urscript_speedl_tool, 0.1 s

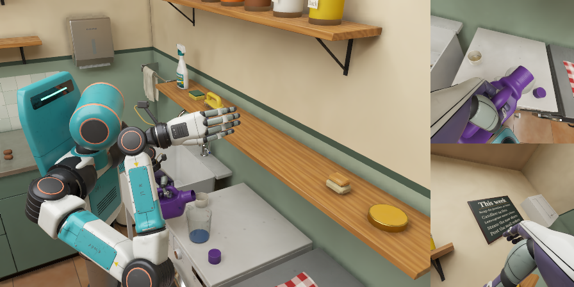R 10 360 890, 73 8 68, 64 -43 -64, 93, tips 15 -10 122, 21 103 119, 4 105 123, -13 105 119, -28 101 98. L -205 970 1420, 18 66 -73, -50 -58 -65, 0, tips 16 -52 115, 24 -49 118, 6 -37 107, -12 -33 98, -21 -42 100. Camera 1202, 0 44 90, 100 0 0

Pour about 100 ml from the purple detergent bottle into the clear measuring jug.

speedl(in_tool([0.000, 0.000, 0.000, 0.00, 0.00, 0.00]), a=5) # right
rq_move(0) # right
set_thumb([0.000, 0.000, 0.000]) # right
set_index([0.000, 0.000, 0.000]) # right
set_middle([0.000, 0.000, 0.000]) # right
set_ring([0.000, 0.000, 0.000]) # right
set_little([0.000, 0.000, 0.000]) # right
speedl(in_tool([0.000, 0.000, 0.000, 0.00, 0.00, 0.00]), a=5) # left
rq_move(255) # left
set_thumb([0.000, 0.000, 0.000]) # left
set_index([0.000, 0.000, 0.000]) # left
set_middle([0.000, 0.000, 0.000]) # left
set_ring([0.000, 0.000, 0.000]) # left
set_little([0.000, 0.000, 0.000]) # left
